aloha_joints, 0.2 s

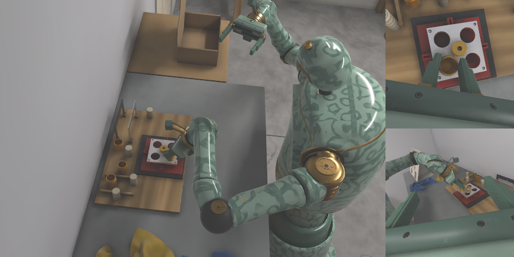R joints 19 54 33 136 -80 78 -40, 371 -235 326, 39 91 -12, 92 -39 -1, 110. L joints 96 36 -88 116 -151 91 39, 540 87 89, 52 -17 -84, -32 -95 -1, 30. Torso joints 265. Camera 392 960 1234, 6 -65 -75, -99 -15 6
[1.674, 0.626, -1.542, 2.033, -2.630, 1.584, 0.675, 0.27, 0.338, 0.936, 0.576, 2.365, -1.388, 1.360, -0.704, 1.00, 0.265]

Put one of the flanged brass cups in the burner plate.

[1.647, 0.625, -1.554, 2.032, -2.658, 1.566, 0.691, 0.00, 0.337, 0.936, 0.577, 2.366, -1.388, 1.360, -0.704, 1.00, 0.265]
